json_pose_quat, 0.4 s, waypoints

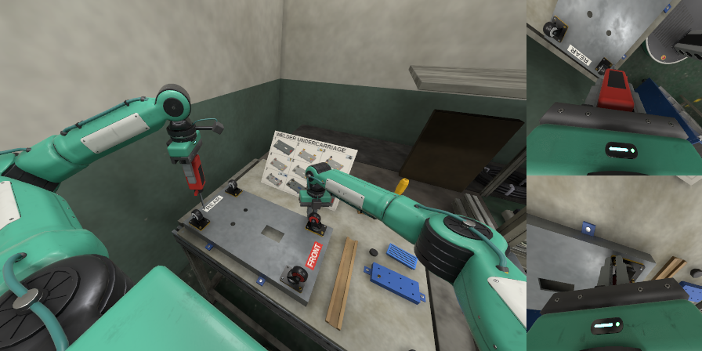R 639 117 66, -10 -7 -99, 50 -87 1, 8. L 385 440 327, 0 1 -100, -87 -50 -1, 42. Base. Camera 121 40 643, 69 41 -60, 51 -86 0
{"right": {"position": [0.639, 0.117, 0.066], "rotation": [0.019, 0.965, 0.256, -0.056], "gripper": 0.008}, "left": {"position": [0.385, 0.440, 0.327], "rotation": [0.006, -0.866, 0.501, 0.002], "gripper": 0.042}, "base": [0.000, 0.000, 0.000]}

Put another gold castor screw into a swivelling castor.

{"right": {"position": [0.639, 0.116, 0.064], "rotation": [0.019, 0.965, 0.256, -0.055], "gripper": 0.000}, "left": {"position": [0.384, 0.440, 0.328], "gripper": 0.032}}
